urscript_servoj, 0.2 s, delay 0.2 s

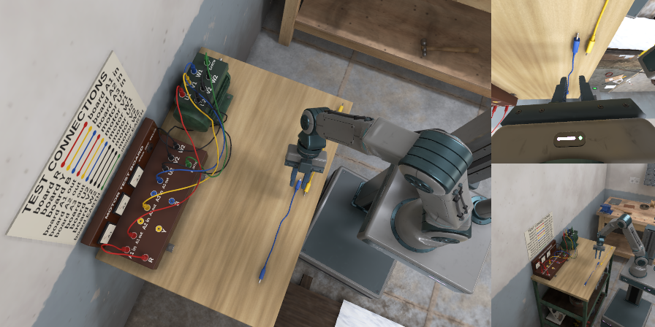R joints 72 26 -29 122 48 64 30, 136 -378 89, 54 17 -83, -30 96 0, 23. Torso joints 497. Base. Camera 440 -411 1171, -25 -12 -96, -49 87 2
servoj([1.2547, 0.4600, -0.5006, 2.1218, 0.8461, 1.1219, 0.5152])
rq_move(201)
set_torso([0.497])
set_base([0.000, 0.000, 0.0000])

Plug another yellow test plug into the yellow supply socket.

servoj([1.4550, 0.5384, -0.5045, 2.2616, 1.0298, 1.1696, 0.2960])
set_base([0.000, 0.000, -0.0001])
